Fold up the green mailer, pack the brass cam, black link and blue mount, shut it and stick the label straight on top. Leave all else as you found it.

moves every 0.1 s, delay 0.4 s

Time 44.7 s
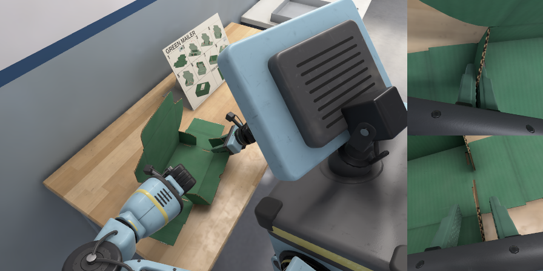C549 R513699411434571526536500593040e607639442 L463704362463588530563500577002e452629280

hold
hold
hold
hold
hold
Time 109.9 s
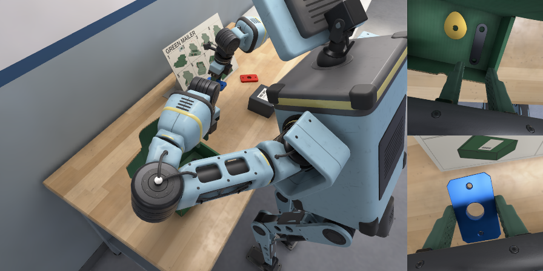C549 R509677472483598512557500582054e582628506 L498669390496600504566500575030e477616315

hold
hold
hold
hold
L500501499
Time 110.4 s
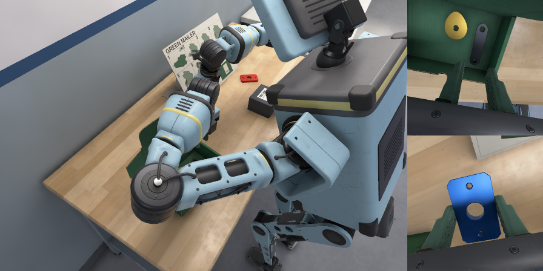C549 R501676459484598514566500575054e572627496 L498669390496600504566500575030e477616315

hold
hold
hold
B500501500
B499503500
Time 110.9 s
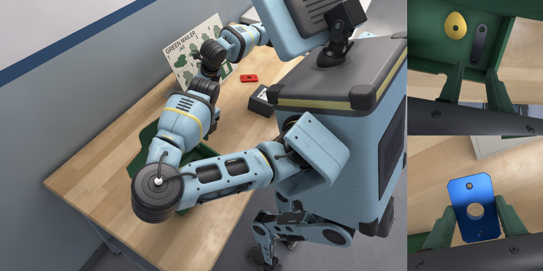C549 R501676459484598513566500575054e572627496 L498669389496600504566500575030e477617314

B498503500
L500500499
B499501500
B499501500
B499502500
B498503500
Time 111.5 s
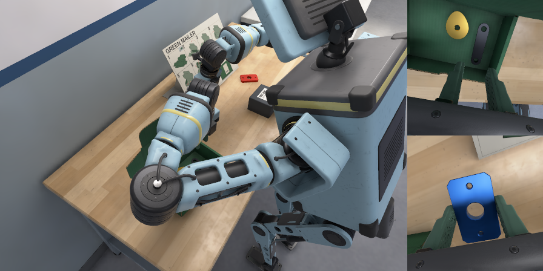C549 R501676458484598514566500575054e572627495 L498669388496600504566500575030e477617313

B498504500
B497505500
B497506500
B497507500
B496507500
